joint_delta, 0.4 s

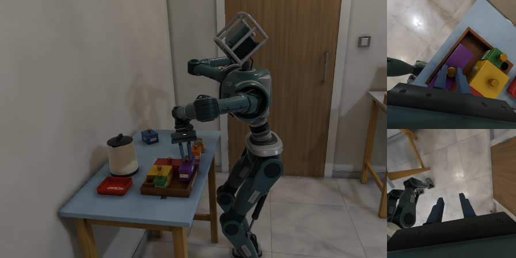R joints 101 37 78 116 79 91 43, 20 -582 190, 0 0 -100, -29 -96 0, 37. L joints 108 51 -119 126 -92 96 -5, 342 280 108, -9 40 -91, 98 22 1, 21. Torso joints 403. Base. Camera 287 1563 745, 1 -93 -36, -100 1 -6

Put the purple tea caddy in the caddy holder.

L471490490494473480513480 B500500500
